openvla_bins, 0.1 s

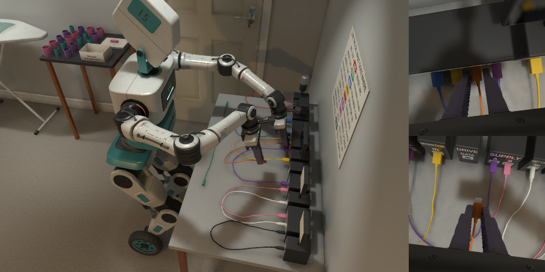R 238 100 1400, 31 74 59, -22 66 -72, 16. L 394 29 1592, 31 74 60, -22 67 -71, 23. Base. Camera 1159, -2 -74 -68

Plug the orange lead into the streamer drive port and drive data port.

138 131 135 128 127 127 0 122 117 126 128 124 124 46 128 128 128
